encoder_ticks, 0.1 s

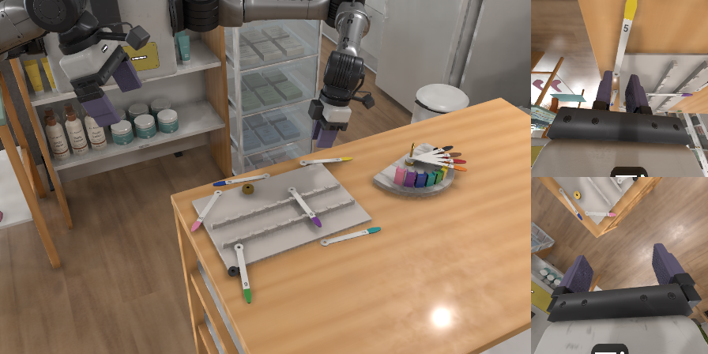R joints 102 23 -71 92 -80 93 11, 526 -26 335, 13 31 -94, 88 -47 -3, 94. L joints 75 81 -79 114 97 -81 116, 417 412 78, 0 -21 -98, 100 -10 2, 24. Torso joints 624. Base. Camera 1290 -50 768, -72 27 -64, 35 94 0
3207,2311,1240,3089,1143,3111,2170,94,2897,2969,1150,3346,3147,1130,3369,24,624,0,0,2048

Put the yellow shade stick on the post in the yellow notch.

3207,2311,1241,3089,1143,3111,2170,94,2887,2965,1145,3351,3138,1144,3376,24,624,0,0,2048
